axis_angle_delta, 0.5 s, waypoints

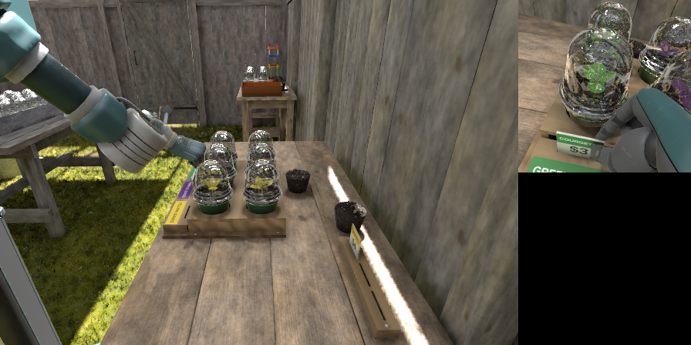R 438 246 75, 27 37 -89, 87 -49 5, 0, tips 16 39 125, 18 55 126, 7 45 63, -11 43 56, -22 42 51. Base. Camera 312 -680 470, 31 85 -43, 94 -35 -1

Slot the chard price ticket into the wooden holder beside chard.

position: 0.0 0.0 -0.1; rotation: -0.83 0.53 0.17 0.3; gripper: 0.4; thumb: -0.1 -0.7 0.0; index: -0.2 0.5 0.0; middle: 0.0 -0.2 0.7; ring: 0.0 -0.1 0.4; little: 0.1 -0.2 0.5
base: 0.0 0.0 0.0
